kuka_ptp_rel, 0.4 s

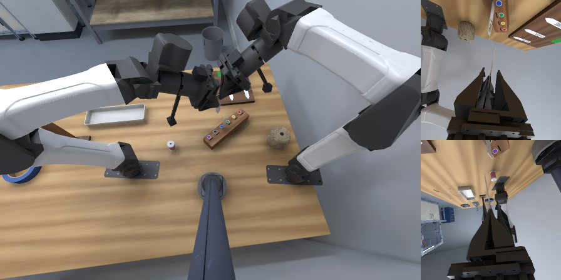R joints 39 -2 94 67 42 -62, 240 -21 213, -29 73 -62, -93 -37 0, 0. L joints 55 -24 124 23 77 -8, 231 2 196, 29 -80 -53, 94 35 0, 27. Camera -99 2 623, 42 2 -91, 4 -100 0

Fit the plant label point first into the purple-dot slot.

R: PTP_REL {A1 3.47, A2 3.10, A3 1.72, A4 1.80, A5 -1.80, A6 -10.72}
R: GRIP(0.0)
L: PTP_REL {A1 -5.52, A2 -4.47, A3 2.17, A4 3.32, A5 -2.69, A6 -0.49}
L: GRIP(52.9)
